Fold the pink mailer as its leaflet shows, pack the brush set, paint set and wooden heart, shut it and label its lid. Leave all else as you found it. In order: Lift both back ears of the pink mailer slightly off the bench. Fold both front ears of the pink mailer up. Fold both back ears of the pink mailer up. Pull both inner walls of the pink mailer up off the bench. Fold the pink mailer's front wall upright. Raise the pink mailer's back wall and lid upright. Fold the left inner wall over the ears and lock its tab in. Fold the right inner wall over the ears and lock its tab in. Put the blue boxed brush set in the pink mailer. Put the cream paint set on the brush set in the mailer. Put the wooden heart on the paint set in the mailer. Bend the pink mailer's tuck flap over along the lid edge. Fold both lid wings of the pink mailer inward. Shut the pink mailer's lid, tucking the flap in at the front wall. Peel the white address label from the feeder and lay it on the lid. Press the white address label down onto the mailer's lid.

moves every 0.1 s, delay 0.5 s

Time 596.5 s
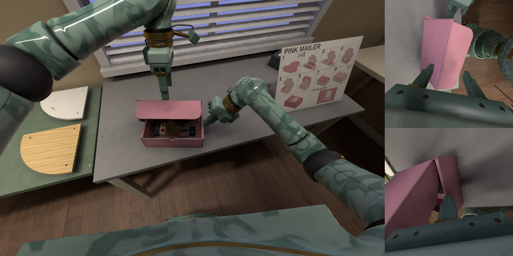C556 R511622333444583501583556500000e589595281 L479579333499598481501481402070e425538300 E494556

L499523492534500500500
L499518495532500499493
L500516498528500500500
L500515499526500500497
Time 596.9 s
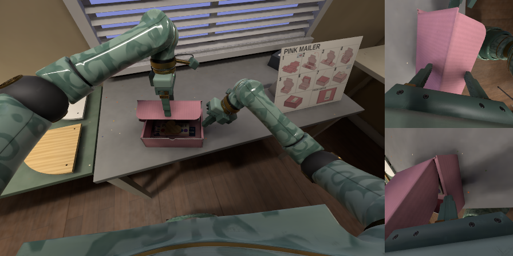C556 R511623334443582501582557500000e587596280 L479596333499599484500484401078e424551299 E494556

L500514499524500500500
L500514498522500500500
L499513498517500500500
L499513497512500500497
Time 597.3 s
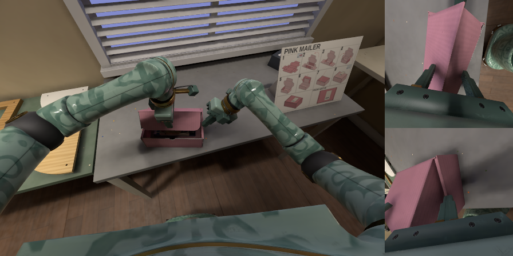C556 R511622334443582501582557500000e588595280 L479605330500595530499530405063e414567291 E494556

L499513496506500500509
L499514495500500500500
L499510496490500500500
L499505496480500501500
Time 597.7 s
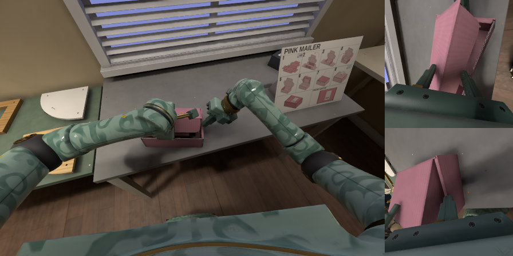C556 R511622334443582501582557500000e588595281 L480611328500581559499559419061e410578283 E494556

L500501497475500501500
L500500496474500500504
L500502494474500500500
L500505493474500500503
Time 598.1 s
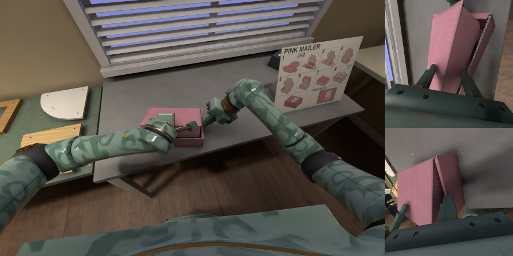C556 R511622334443582501582557500000e587595281 L480616326501577564499564423061e408582279 E494556

L500508493477500500500
L500508495480500500500e511496506
L500509496483500500500
R502503500 L500510498487500500500
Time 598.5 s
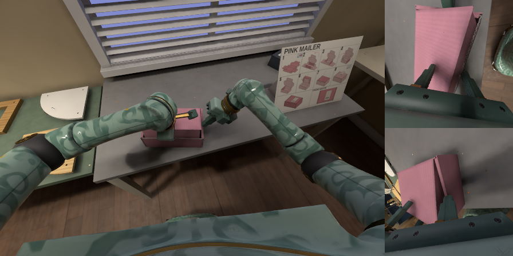C556 R511622334443582501582557500000e587595280 L479616324500594534499534406065e411578283 E494556

R511493499 L500508499492500500500
R521480499 L500500500497500501491
R526470500 L498481499
R525471500 L494463500501500500465
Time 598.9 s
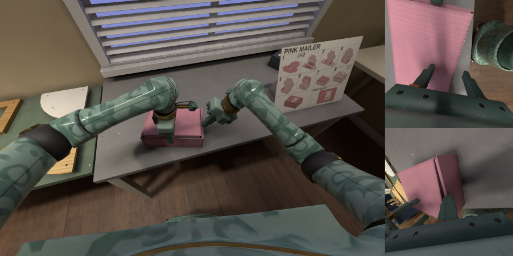C556 R511623334443582501582557500000e588596280 L479620322499600503499503400068e415574287 E494556

R516482499 L486457500
Re503498500 L480463500
R500499499 L483477499
L491488500
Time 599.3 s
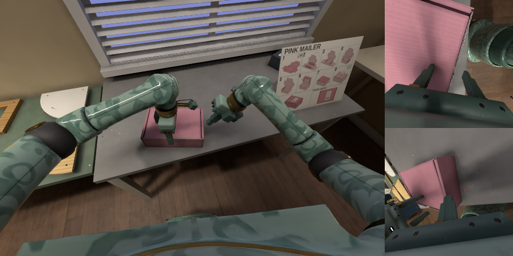C556 R516617333443582501582557500000e591593280 L479621321499600493499493400068e418574288 E494556

L497496500
hold
R500500500
hold
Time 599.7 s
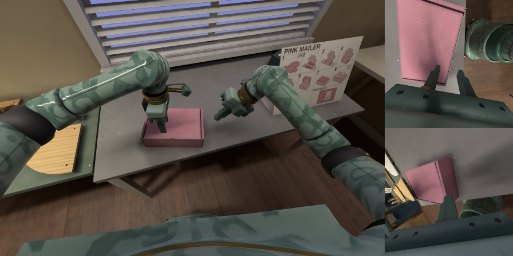C556 R522611333443582501582557500000e598589281 L473605321499600494499494400033e411563291 E494556

hold
L500499499
R505488503507496497510 L497498495
R514469509518490492507 L491498488
R521454515527484488500 L487497483
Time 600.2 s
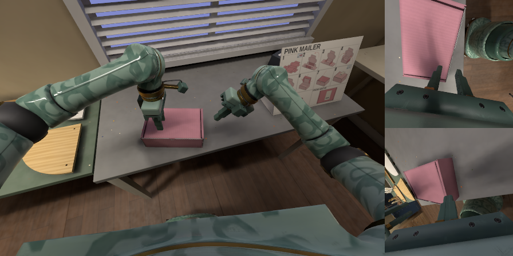C556 R522611333443582501582557500000e597589281 L472604321499600494499494400033e409560291 E494556

R524450520530482486505e510476514 L485497480e482500491
R526452524530482486508e507480512 L486497480e483500490
R527456529529482486500e505484509 L486497481e483499490
R529459533529482486504e504489506 L486496481
R531462537530482486500e501495503 L485496480
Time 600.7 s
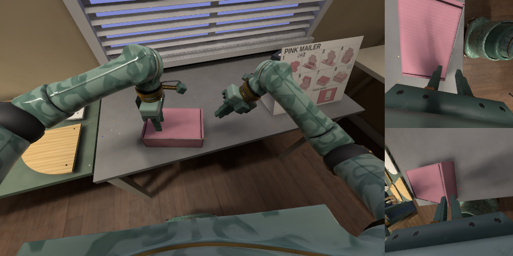C556 R524606335447585507585552512004e599586283 L470603319499600494499494400033e407560290 E494556

R532465538530482486504e499501500 L485497481
R531466539530483486500 L486497481
R531466540530483486504 L489497485
R530466540530482487500 L495498492
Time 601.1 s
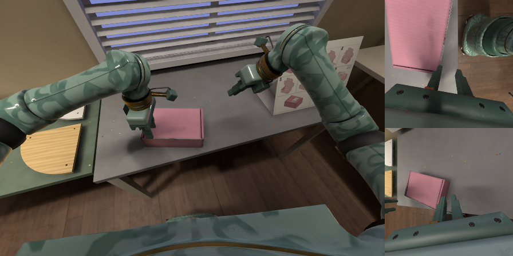C556 R535586345459586532584521550012e603577288 L464602311499600494499494400033e399559286 E494556

R530466539531482487504
R531467539531482487500 L500500500
R524473530525487489500
R511486515513494495500
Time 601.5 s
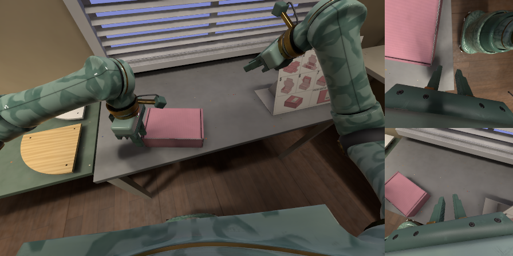C556 R548571362464574556567479571020e603576288 L458601303499600494499494400033e392558281 E494556

hold
R500500500
hold
hold
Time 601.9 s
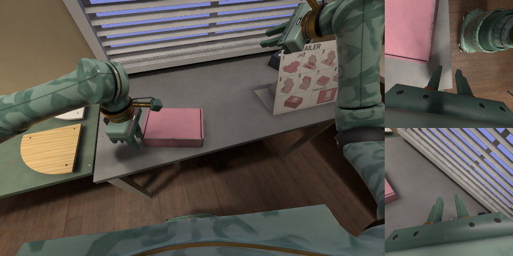C556 R561556378459554574539438568028e601577289 L457600301499600494499494400033e390557280 E494556

B500497501
B500493502
B500488504
B500484505
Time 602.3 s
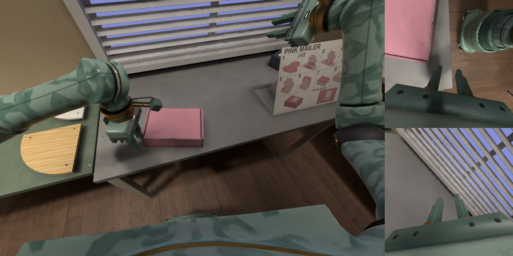C556 R564553382457547577533429562028e601577290 L457600301499600494499494400033e390557280 E494556

B500481506
B500477507
B500474509
B500470510
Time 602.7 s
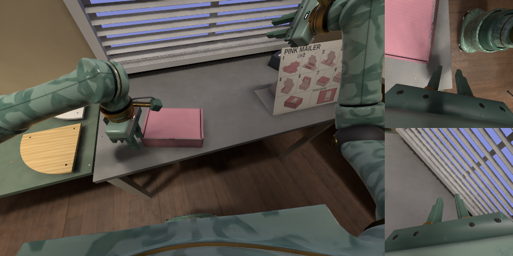C556 R564553382457547577533429562028e601577290 L457600302499600494499494400033e391557280 E494556

B500466511
B501463512
B501460513
B501457514
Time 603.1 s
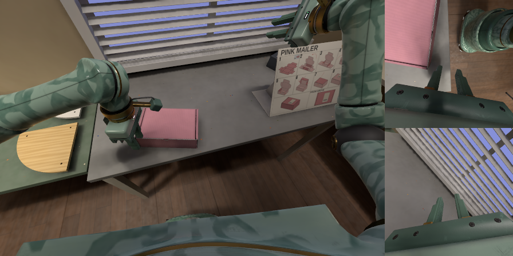C556 R564553382457547577533429562028e601577290 L457600301499600494499494400033e391557280 E494556

B500453515
B500451516
B500448517
B501446518
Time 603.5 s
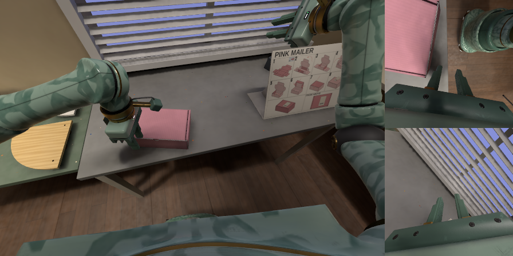C556 R564553382457547577533429562028e601577290 L457600302499600494499494400033e390558280 E494556

B501444518
B501441519
B501439520
B501438520
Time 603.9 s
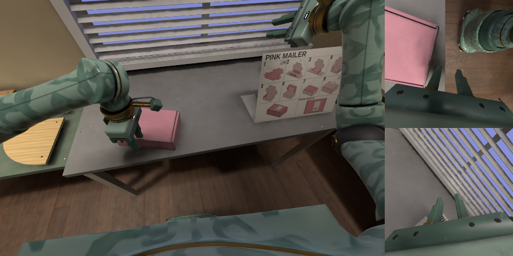C556 R564553382457547577533429562028e601577290 L457600302499600494499494400033e390557280 E494556

B501437520
B501436521
B501435521
B501434521
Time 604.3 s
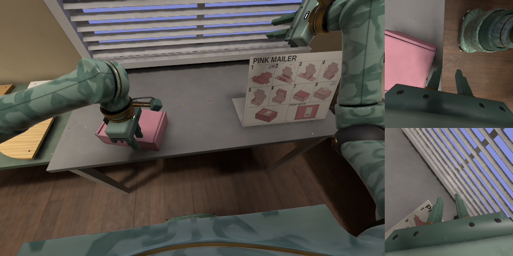C556 R564553382457547577533429562028e601577290 L457600301499600494499494400033e391557280 E494556

B501433521
B502434521
B502434522
B501435522
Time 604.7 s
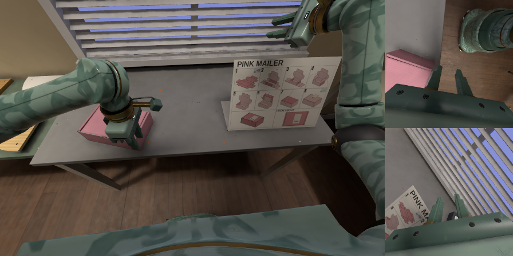C556 R564553382457547577533429562028e601577290 L457600301499600494499494400033e390557280 E494556

B501435521
B501435521
B501437521
B501437521
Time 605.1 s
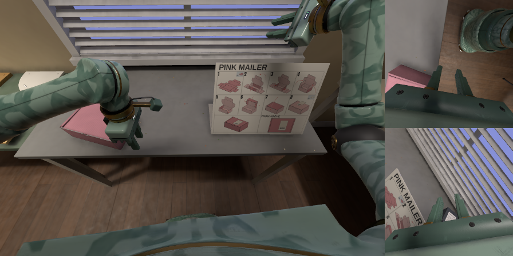C556 R564553382457547577533429562028e601577290 L457600302499600494499494400033e390558280 E494556

B501439519
B501441519
B501442519
B501445518
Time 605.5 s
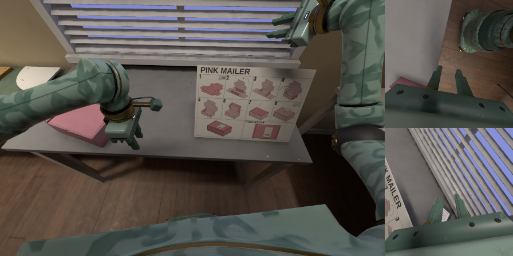C556 R564553382457547577533429562028e600577290 L457600302499600494499494400033e390558280 E494556

B501447517
B500449516
B500452516
B500455515
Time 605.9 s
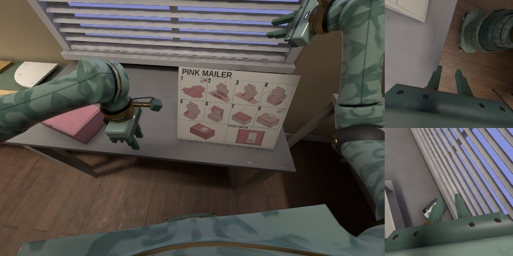C556 R564553382457547577533429562028e601577290 L457600302499600494499494400033e390557280 E494556

B501458513
B501461512
B501465511
B500468511
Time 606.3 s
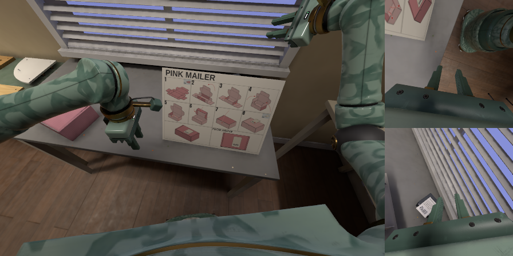C556 R564553382457547577533429562028e601577290 L457600301499600494499494400033e390557280 E494556

B500472509
B500475508
B500479507
B500483506
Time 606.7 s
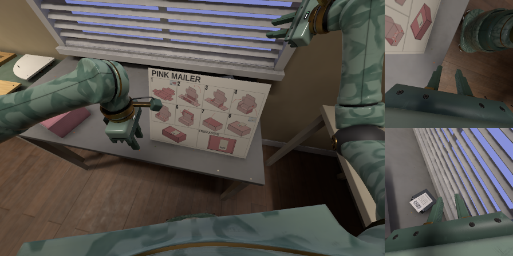C556 R564553382457547577533429562028e600577290 L457600301499600494499494400033e390557280 E494556

B500487504
B500491503
B500494502
hold
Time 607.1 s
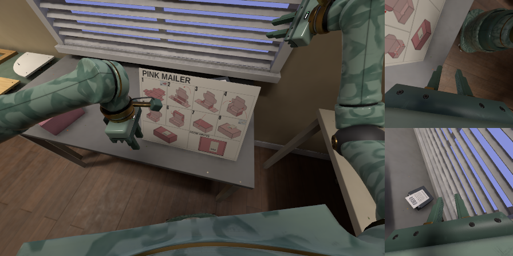C556 R564553382457547577533429562028e601577290 L457600302499600494499494400033e390557280 E494556

hold
hold
R497519501507495497500
R494539502515491494500
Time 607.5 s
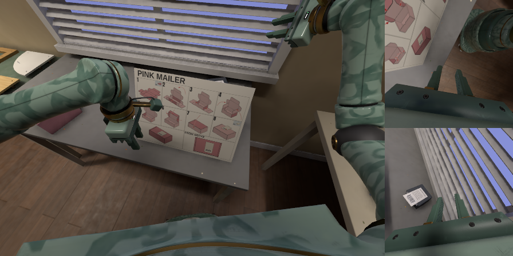C556 R564553382457547577533429562028e601577290 L457600301499600494499494400033e390557280 E494556

R493550502518489492500
R493549502518489491500
R492549502518488492500e483530476
R492549501519488492500e481526479
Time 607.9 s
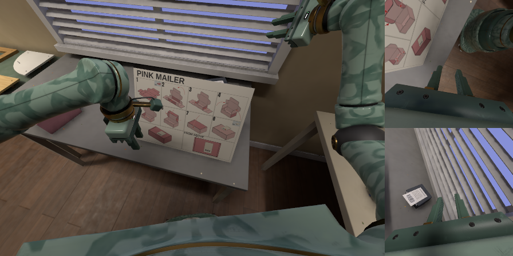C556 R564553382457547577533429562028e601577290 L457600301499600494499494400033e390557280 E494556

R492549501519489492500e481521483
R492548501518489491500e481516489
R493546501517489492500
R493542500516490493500
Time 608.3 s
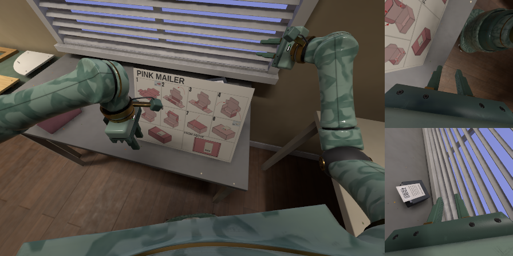C556 R561571383449535579516414548028e597591279 L457600301499600494499494400033e390557280 E494556

R495527500511494495500
R497513500506497497500
R499504500
hold
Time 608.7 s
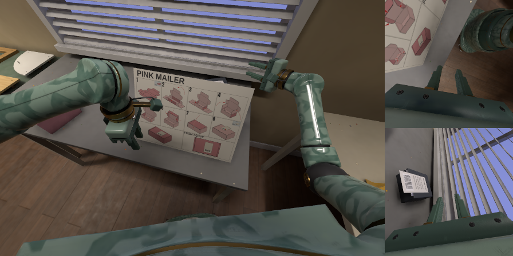C556 R557592384439521576499403526028e589600273 L457600302499600494499494400033e390558280 E494556

hold
R500499499
R499501497
R490512490
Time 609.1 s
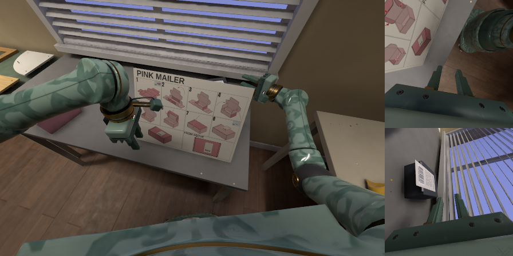C556 R555604384432513572491401509028e583602273 L457600301499600494499494400033e390557280 E494556

R481524483
R475530478500499499500
R474530480
R472527491
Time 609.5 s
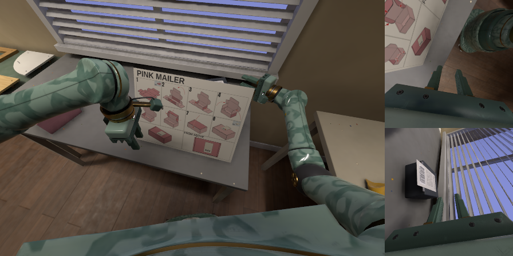C556 R555605384432513572491401509028e583602273 L457600301499600494499494400033e390557280 E494556

R471522503
R476513510
R485505511
R492500509500500500500
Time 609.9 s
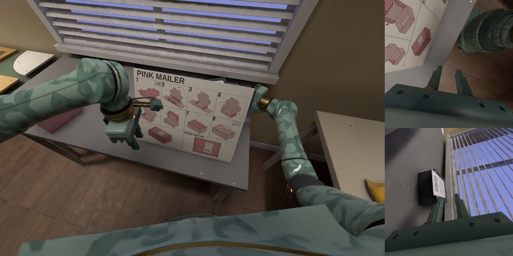C556 R547615377432514572490401509028e579606267 L457600301499600494499494400033e390557280 E494556

R494499506
hold
R499500501
hold
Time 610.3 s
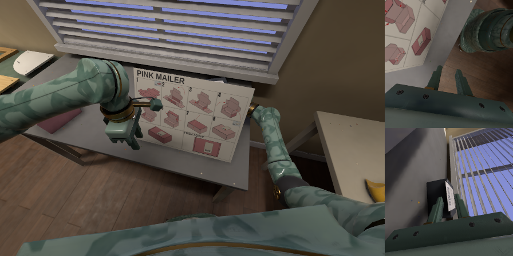C556 R537622378431513571490401509028e570608266 L457600301499600494499494400033e390557280 E494556

R500499500500500500472
hold
R500499499
hold
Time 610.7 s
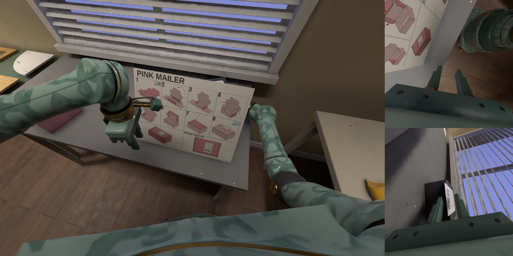C556 R535623380431513571490401509028e568607270 L457600301499600494499494400033e390557280 E494556

hold
hold
R501496499
R502490498
R503482496
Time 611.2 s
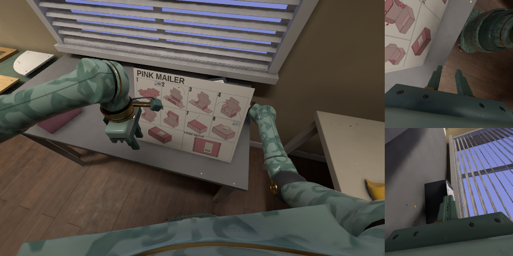C556 R535622380431513571490401509000e568607270 L457600301499600494499494400033e390557280 E494556

R504475495
R506467494
R509460494
R518457496
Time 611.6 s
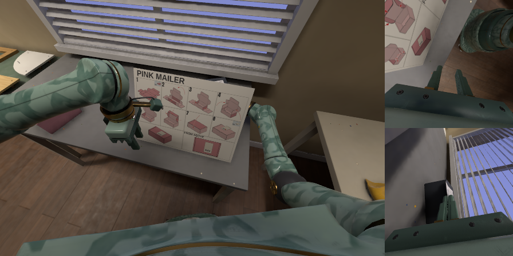C556 R535622380431513571490401509000e568607269 L457600301499600494499494400033e390557280 E494556

R527455498
R529453498e526490505
R524451496500502500500e523490504
R517448492500505500500e520491502
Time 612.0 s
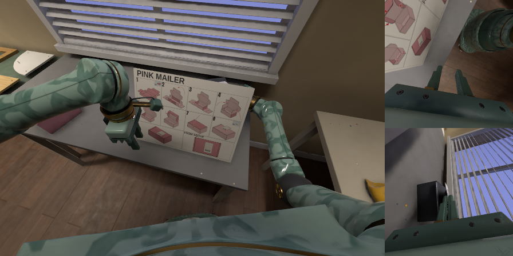C556 R537612378431514572490401509000e573608267 L457600301499600494499494400033e390557280 E494556

R510446489500507500500e516492501
R506446488501508500500e512493503
R503447487501508501500e508493507
R502446487500508501500e507491511
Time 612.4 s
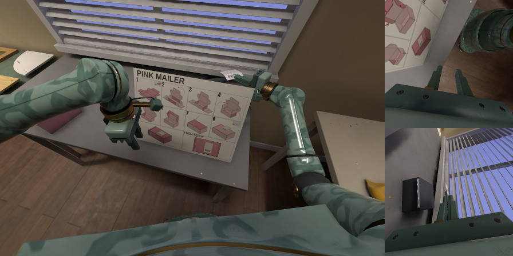C556 R546594377432514572490401509000e583604268 L457600301499600494499494400033e390557280 E494556

R502445486500509500500e506487516
R502446486500509500500e506484519
R502450487500508501500e506483521
R502468492500505501500e504488515
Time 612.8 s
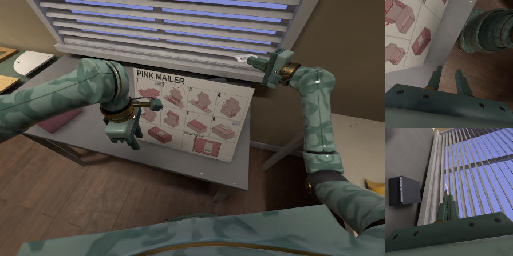C556 R551572374439514578490401510000e591601269 L457600302499600494499494400033e390558280 E494556

R501488497
hold
hold
hold
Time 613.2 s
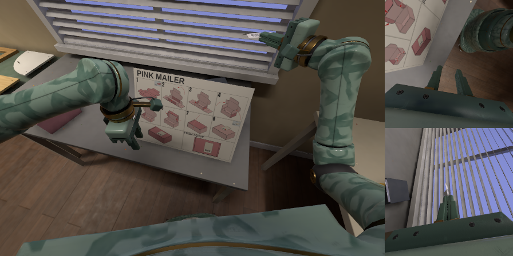C556 R552550368449513585492401510000e593596275 L457600302499600494499494400033e390558280 E494556

B500502500
B501507499
B501514497
B501520496
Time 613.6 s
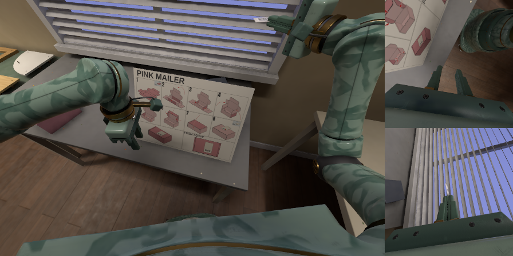C556 R553541366453513587493401511000e594593279 L457600301499600494499494400033e390557280 E494556

R498499499 B502525495
B502530495
B503535494
B503539493
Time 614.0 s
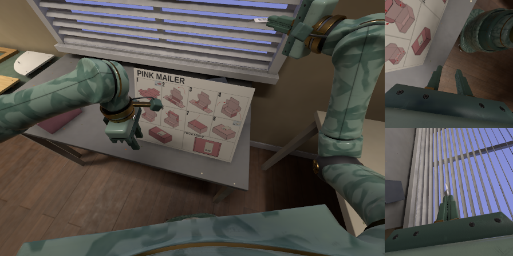C556 R553541366453513587493401511000e594593279 L457600301499600494499494400033e390557280 E494556

B504544491
B504549490
B504553490
B504557490
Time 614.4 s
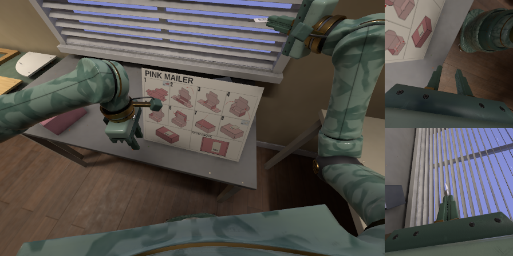C556 R553541366453513587493401511000e594593279 L457600301499600494499494400033e390557280 E494556

B505561489
B505563488
B505565487
B505567487
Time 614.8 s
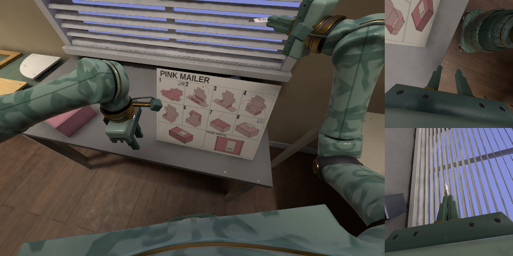C556 R553541366453513587493401511000e594593279 L457600301499600494499494400033e390557280 E494556

B506569487
B506571487
B506572487
B506572487
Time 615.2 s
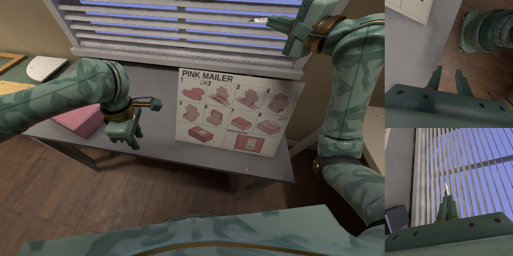C556 R553541366453513587493401511000e594593279 L457600301499600494499494400033e390557280 E494556

B506572486
B506571487
B506570487
B506569487
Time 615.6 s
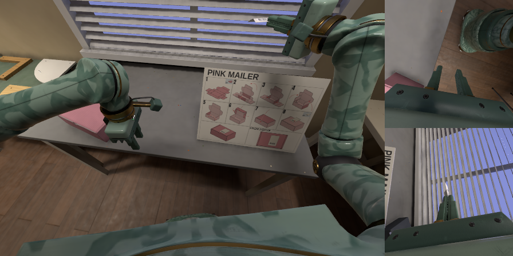C556 R553541366453513587493401511000e594593279 L457600301499600494499494400033e390557280 E494556

B505566487
B505564488
B505562489
B505559489
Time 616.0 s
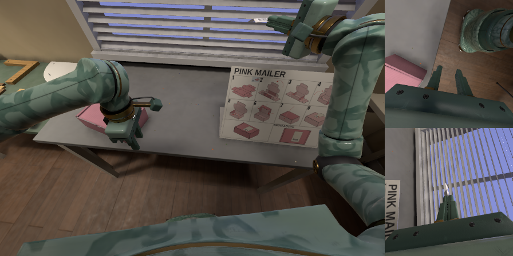C556 R553541366453513587493401511000e594593279 L457600301499600494499494400033e390557280 E494556

B504556489
B504551490
B504547491
B503542492
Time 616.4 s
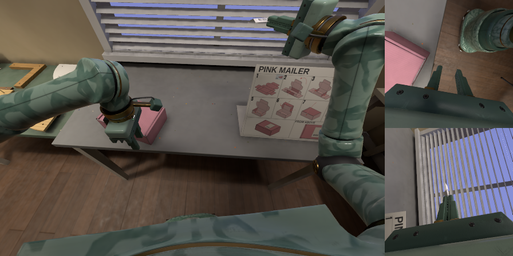C556 R553541366453513587493401511000e594593279 L457600301499600494499494400033e390557280 E494556

B503538493
B502533494
B502528495
B502523496
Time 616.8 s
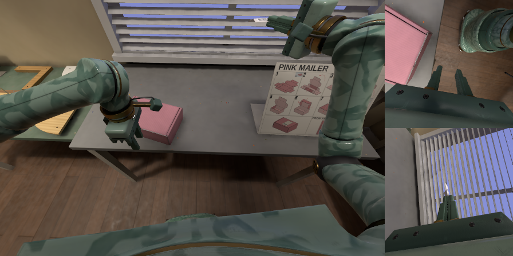C556 R553541366453513587493401511000e595593279 L457600301499600494499494400033e391557280 E494556

B501517497
B501511498
hold
hold
